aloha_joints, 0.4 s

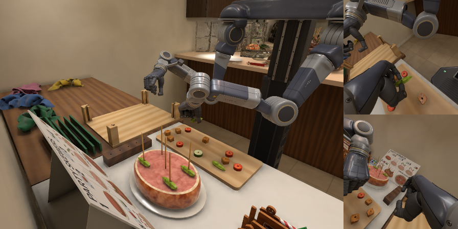R joints 32 17 21 104 59 -101 -48, 440 -329 183, 32 37 -87, 85 30 44, 14, tips 17 27 106, 17 67 108, 6 43 74, -10 40 66, -21 39 59. L joints -29 43 -13 62 48 -97 -56, 372 -156 98, -21 7 -97, 32 95 0, 4, tips 18 -33 107, 19 -59 109, 7 -44 66, -10 -42 59, -22 -40 54. Torso joints 619. Base. Camera 965 328 489, -62 -66 -43, -73 68 1
[-0.503, 0.750, -0.230, 1.082, 0.839, -1.698, -0.978, 0.04, 0.018, -0.033, 0.107, 0.019, -0.059, 0.109, 0.007, -0.044, 0.066, -0.010, -0.042, 0.059, -0.022, -0.040, 0.054, 0.562, 0.302, 0.374, 1.806, 1.038, -1.762, -0.846, 0.14, 0.017, 0.027, 0.106, 0.017, 0.067, 0.108, 0.006, 0.043, 0.074, -0.010, 0.040, 0.066, -0.021, 0.039, 0.059, 0.619, 0.000, 0.000, 0.000]

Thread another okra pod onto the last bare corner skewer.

[-0.444, 0.695, -0.157, 1.324, 0.695, -1.631, -0.558, 0.00, 0.017, -0.035, 0.104, 0.019, -0.055, 0.107, 0.007, -0.044, 0.066, -0.010, -0.041, 0.060, -0.022, -0.040, 0.054, 0.563, 0.302, 0.374, 1.806, 1.038, -1.761, -0.846, 0.14, 0.017, 0.026, 0.106, 0.017, 0.067, 0.108, 0.006, 0.044, 0.073, -0.010, 0.041, 0.065, -0.022, 0.039, 0.059, 0.619, 0.000, 0.000, 0.000]
